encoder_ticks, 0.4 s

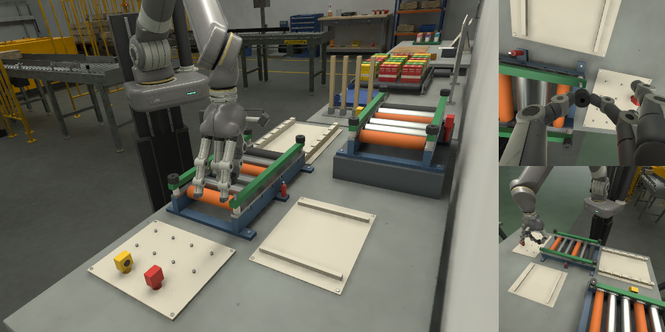R joints -13 39 -14 95 -5 54 32, 654 15 173, 4 -4 -100, 64 -77 5, 21, tips 0 -23 175, 30 95 176, 0 22 177, -30 100 174. Torso joints 874. Base. Camera 1298 -234 538, -81 38 -45, 46 89 -8
1897,2488,1884,3124,1990,2659,2412,21,0,-23,175,30,95,176,0,22,177,-30,100,174,874,0,0,2048

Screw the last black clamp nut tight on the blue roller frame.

1904,2524,1897,3125,2014,2610,2417,6,0,-4,167,30,94,176,0,-5,165,-30,100,175,874,0,0,2048
